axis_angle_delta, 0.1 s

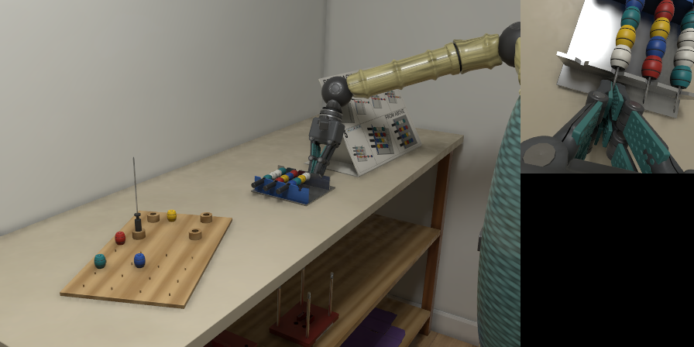R 700 -449 31, 4 43 -90, 100 -8 1, 2. Base. Camera 98 914 541, 47 -82 -33, -87 -50 1

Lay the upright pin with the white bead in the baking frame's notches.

position: 0.0 -0.3 0.0; rotation: -0.75 0.65 -0.12 0.2; gripper: 1.6
base: 0.0 0.0 -0.1
